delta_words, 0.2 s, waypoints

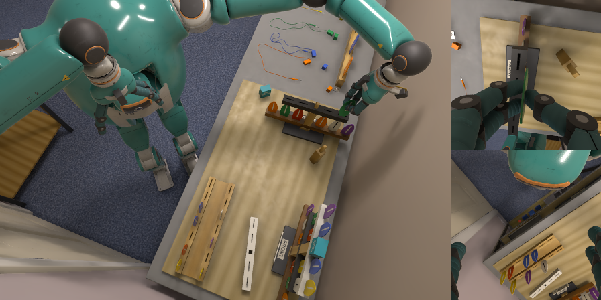R -229 605 337, 0 100 0, 82 0 57, 126, tips 0 -75 146, 12 74 147, -12 74 147. L 355 737 433, -16 98 9, -29 4 -96, 0, tips 0 5 145, 12 -9 146, -12 -8 147. Base. Camera 985, -1 93 37, 100 1 0

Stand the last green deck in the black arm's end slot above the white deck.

R right 0 L right 13 down 11 away 14 cw 3 tipright 1t500488494i500510496m500511496
